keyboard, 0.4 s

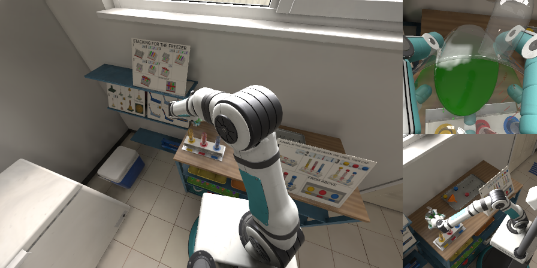R -7 577 614, 41 66 63, 44 47 -77, 107, tips 0 -59 146, 56 -18 146, 36 49 147, -38 53 147, -58 -19 146. Base. Camera 818, 0 79 61, 100 0 0

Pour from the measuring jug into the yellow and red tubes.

> a5 f5 s7 i2 l1 x15 ring -1 -1 0
